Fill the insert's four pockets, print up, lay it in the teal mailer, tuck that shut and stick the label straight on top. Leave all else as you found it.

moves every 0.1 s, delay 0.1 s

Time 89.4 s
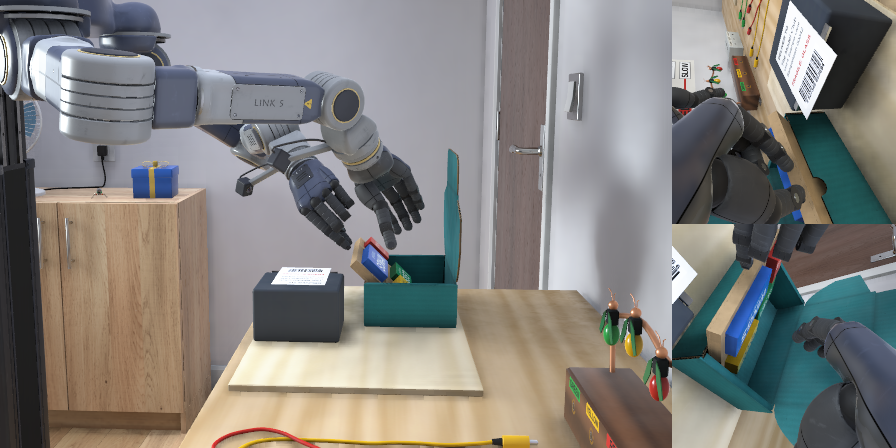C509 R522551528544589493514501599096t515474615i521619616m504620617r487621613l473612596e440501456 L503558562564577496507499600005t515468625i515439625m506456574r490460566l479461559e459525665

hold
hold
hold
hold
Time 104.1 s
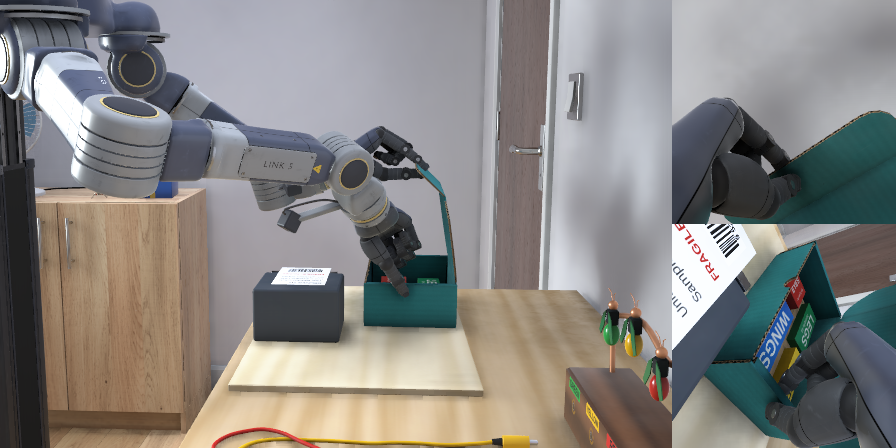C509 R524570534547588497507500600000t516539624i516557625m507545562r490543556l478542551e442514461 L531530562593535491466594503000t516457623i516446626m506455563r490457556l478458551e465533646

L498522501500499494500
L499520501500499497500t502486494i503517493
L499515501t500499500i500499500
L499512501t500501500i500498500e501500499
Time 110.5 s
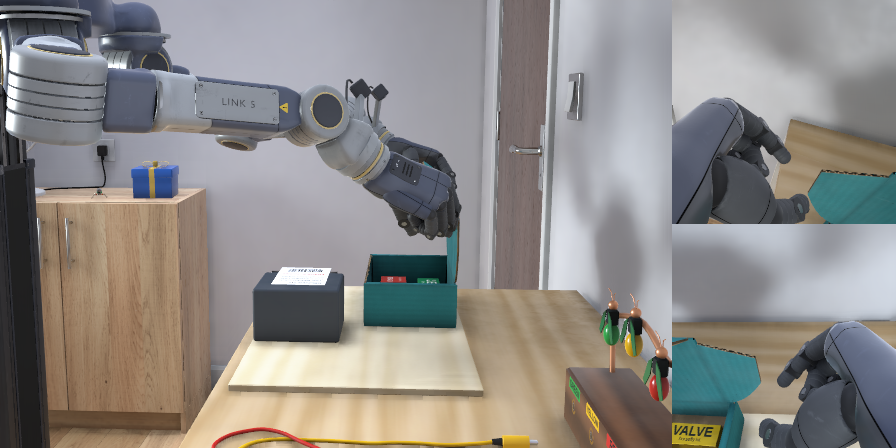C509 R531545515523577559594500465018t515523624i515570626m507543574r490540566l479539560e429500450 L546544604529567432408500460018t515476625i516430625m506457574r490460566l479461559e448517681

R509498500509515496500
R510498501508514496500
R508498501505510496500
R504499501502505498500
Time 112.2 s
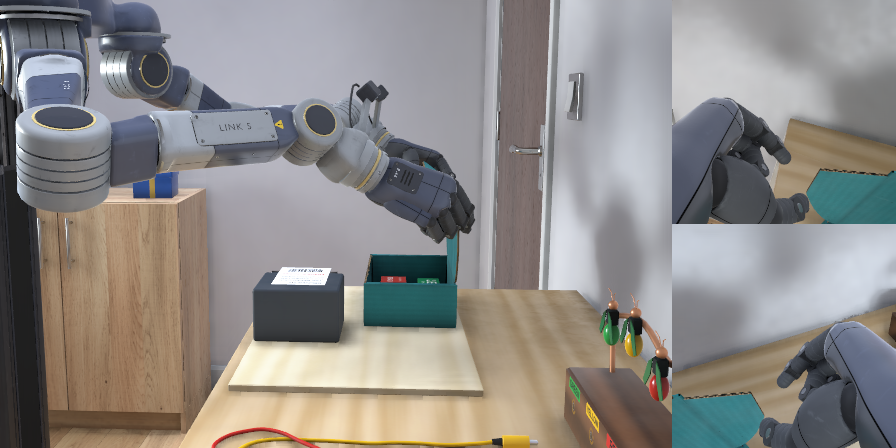C509 R537544516542567561583500444016t515525624i515568626m507543574r490540566l479539560e429516455 L546545603529567432408500460015t515475625i516432625m506457574r490460566l479461559e448518681

R505505513500498500500t500506499i500494499r500500499 L503504486500502499500t500494498i500505499r500500499
R506506513500497500500t500500501i499500500r499500500 L503505484500502500500t501489497i501510498m500500497r500500497l501499498
R506505513 L502504485500502500500t500499500i499500500m500499500r499500500l501500500
R504504511501499500500 L501503487500502500500t499506501i499496501m500500501r500500501l500500501
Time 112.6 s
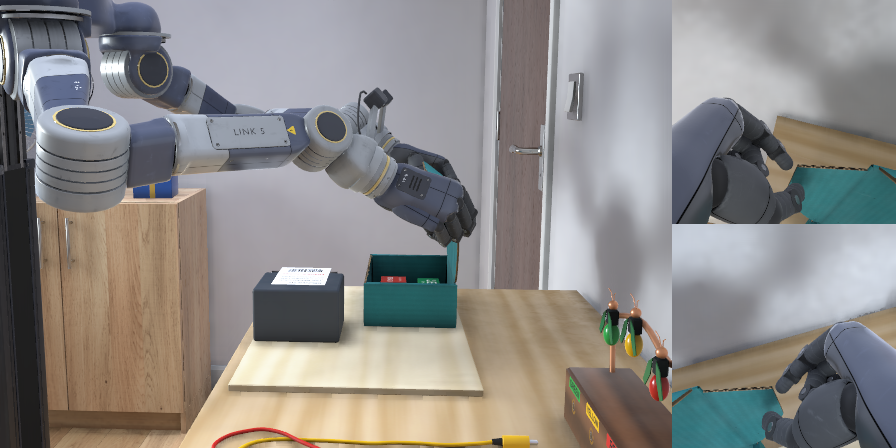C509 R540547521540567563585500447010t515529624i515564625m507543574r490540566l479539559e433517457 L547547597527567431407500463002t516465622i516439624m506457572r490460564l479461558e451519678

R501502507t500499500i500501500 L500502493t499508502
R500500502500499500500r501500500
L499499500
Rt500505500i500497501 Lt500495500i500503500
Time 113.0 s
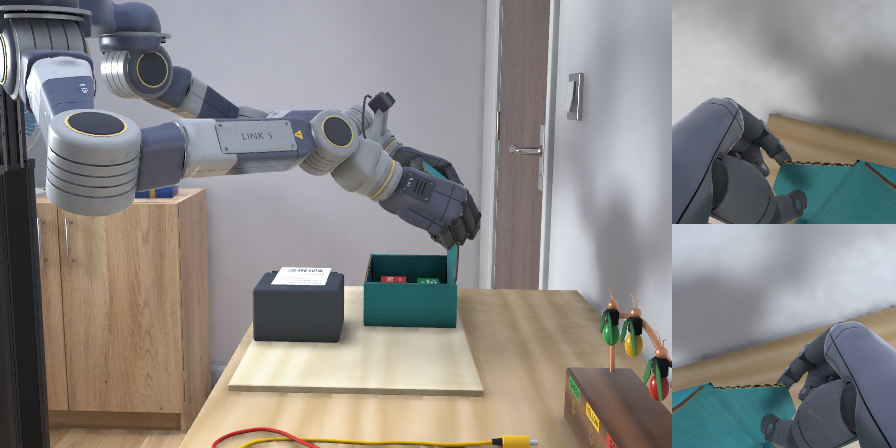C509 R541547524539567564585500448012t515527625i515566625m507543574r490540566l479539559e435517458 L548548594526567431407500464013t515473625i515434625m506457574r490460566l479461560e453520676

Rt500506500i500496500 Lt500493500i500504500
Ri500495500l500500501 Li500504500
Rt500505500i501494500 Lt500495500i500504500
Rt500505500 Lt500495500i500504500
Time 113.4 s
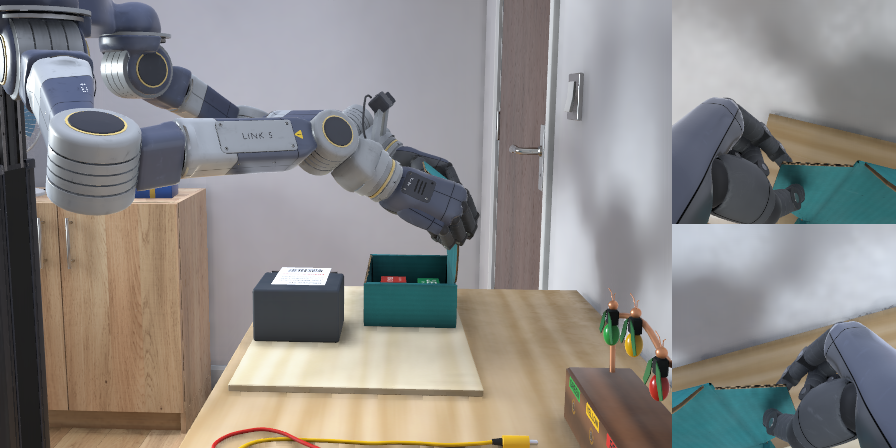C509 R541548524539567564585500448003t515534625i515560626m507543574r490540566l479539560e435517458 L548548594526567431407500464003t515466625i515438625m506457574r490460566l479461560e453520676

Rt500505500i501494500 Lt500495500i500504500
Rt500505500i501494500 Lt500495500i500505500
Rt500505500i501494500 Lt500495500i501505500
Ri500497499 Lt500500499i501505500
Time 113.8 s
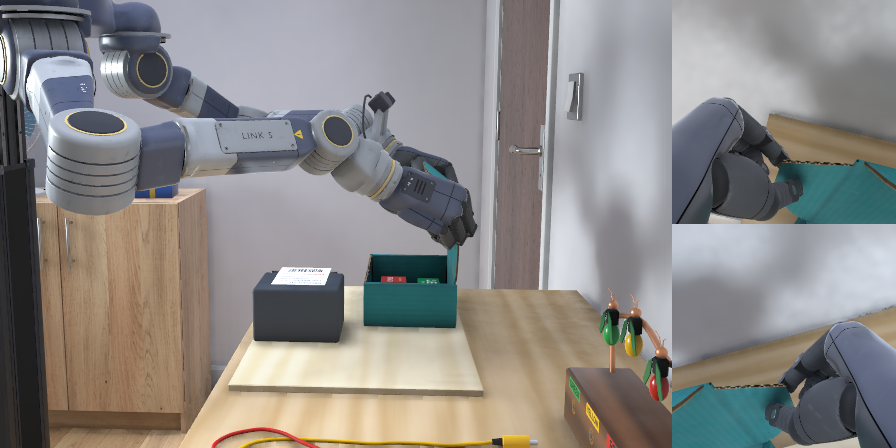C509 R541547524539567564585500448000t515538625i516555626m507543574r490540566l479539560e435517458 L548547594526567431407500464000t515461625i516443626m506457574r490460566l479461560e453520676

Rt501508497i501490496m500500499r500500499l500500499 Lt500497499i500502499
R499499501t502516493i503483493m500500497r500500497l500500497 Lt501489496i501509496m500500499r500500499l500500499
Rt503522490i504479490l501500497 Lt502480493i502515493m500500497r500500497l501500497
R497499500500501500500m500500497r500500497 L497499500t503477490i504520491
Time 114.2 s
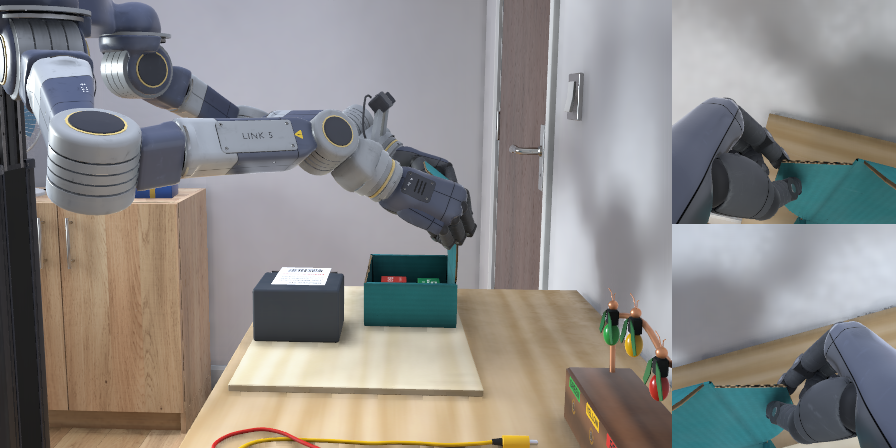C509 R541548524538567564585500448000t515540624i518553626m507543572r491540564l479539558e435517458 L548548594526567431407500464000t515460624i516445625m506457574r490460565l478461559e453520676

R492499502500505499500i502479490m500500497r500500497l501501497 L492500500500495499500t503479491m500500497r500500497l501499497
R487499504500510498500m500500497 L486500499500490498500m500500497r500500497l501500497
R484500507500512498500m500500497r499500497l500500498e495523510 L483500497500488498500m500500497r500500497l500500498e492521492
R484500509500512499500m500500497r499500497l500500498 L483500495499488499500m500500497r500500497l500500498
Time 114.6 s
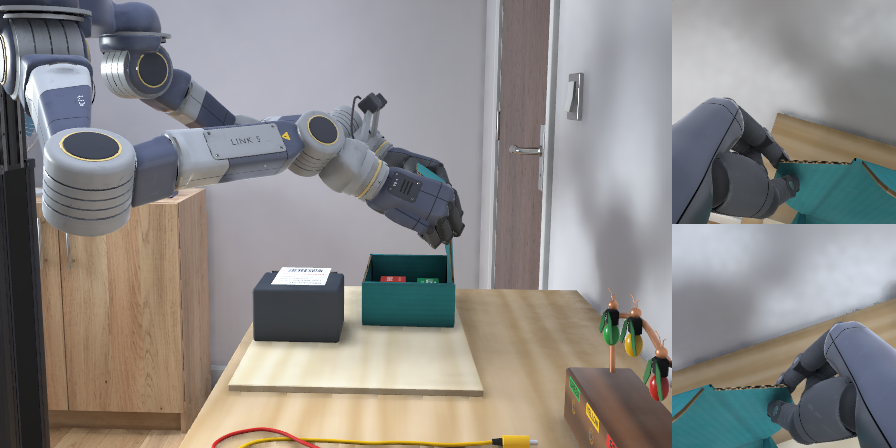C509 R538548524546566559580499440000t514541624i518553625m507543568r491540561l479540555e433523460 L544548594534567434411501455000t514457624i516445625m507456569r490460561l479461555e451525675

R486500513500511499500 L483501491499489499500
R487501517500511498500t504519492m500500497r500501498l500501498 L483502487499489498500m500500497r500499497l500499498
R487502519500511497500t506517493l500501498 L484502483499489498500t506483493m500500497l500499498
R488503521501511497500 L484503481499488498500
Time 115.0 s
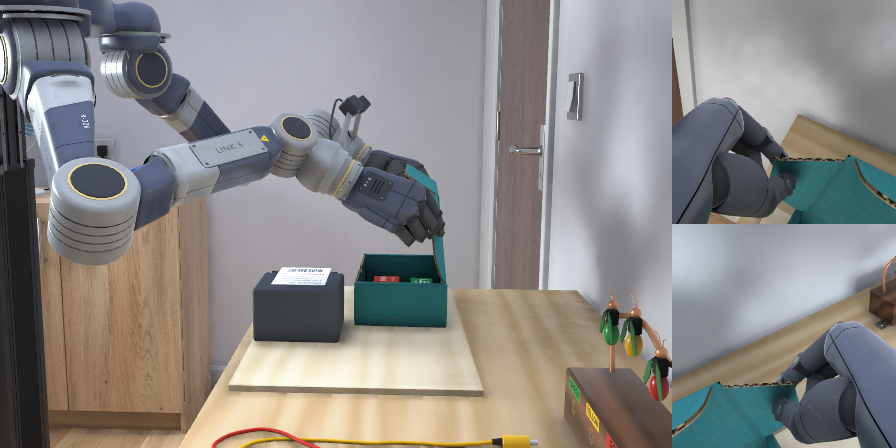C509 R532548527558565549567497425000t512545622i518555626m507543565r490541558l479541552e432532466 L539548593548565441421503439000t512454622i516443626m507456566r491459558l479460553e448534669

R490504523501510497500t508513495m500501499r500501499l500501499 L485504479498488497500t507487495m500499498r499499499l500499499e508514474
R492505523501509497500 L488506479498489497500
R494507521501507497500e512509519 L491507482499490497500
R495508518500505497500t503517492i503475489m500501499r500501499 L492508485499491497500t502483493m500500499r500499499l500499499
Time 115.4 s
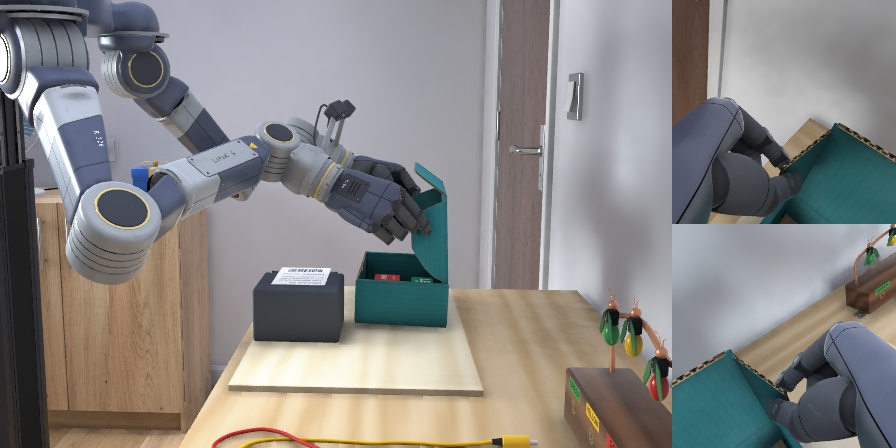C509 R529548534568561539553495415000t517542624i518556626m507544563r490542557l478542551e435540475 L534549586561561451434505425000t517457624i516443626m507455564r490458557l478459552e450540659

R494509514500503496500 L491509488498492496500
R493511512500501496500 L491511491498493496500
R492513508500499497500 L491513494499495497500
R492514506500497497500 L492514496499495497500t499481492r500499500
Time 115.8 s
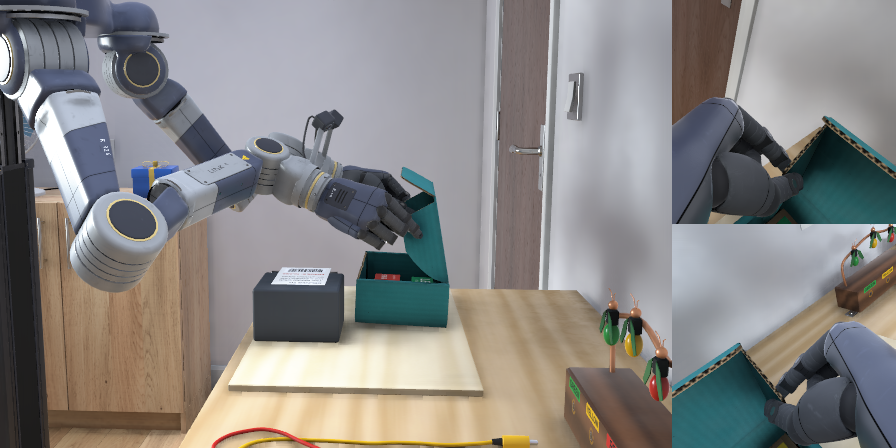C509 R526550536576556534546491412000t518540624i516556626m507545562r490542556l478542551e436543479 L530551584572556459446508416000t518458624i516443626m507455563r490458556l478458551e450545652

R493515505500497497500t501520492r499501500 L493514498498495497500
R494515504500498498500 L493515499498496498500
R494514503 L494514500499497500500
R495512503 L495513501499497501500e498502497
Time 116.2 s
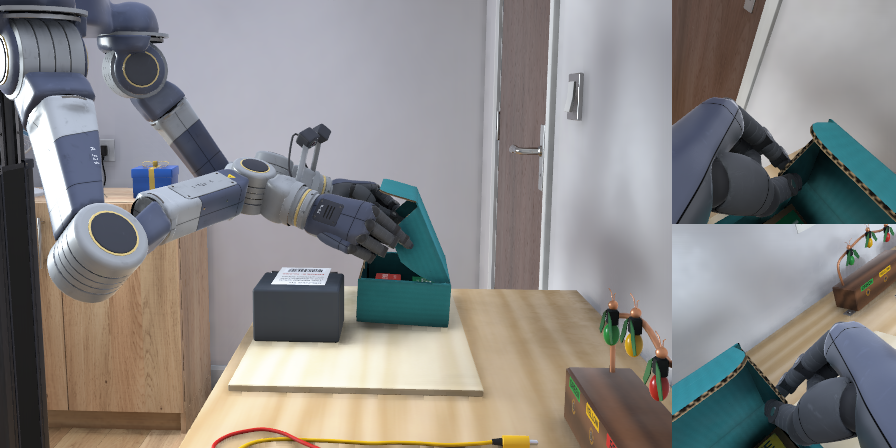C509 R523554536579552534546487412000t517540624i516555626m507545562r490543556l478542551e430546479 L527554585579550464454509412000t516457624i516444625m507455563r490457556l478458551e447548649

R496512502 L496512500499497501500
R496512501 L496512500499498501500
hold
Rt499520492 L499507499
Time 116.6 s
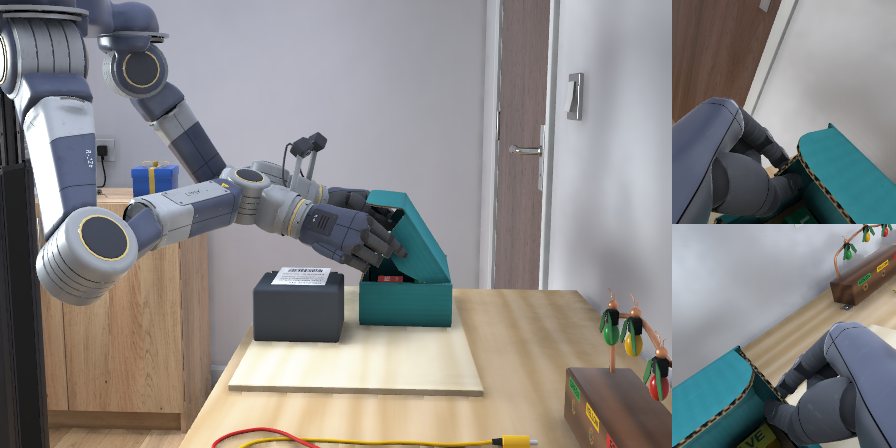C509 R521558536579552534547487412000t518540624i516554626m507545562r489543556l478542551e426547479 L526558586581549467459508409000t516457624i516445625m507455563r490457556l478458551e445550648

hold
R500504500
Rt499516495i503482493
Rt500505498i501494498
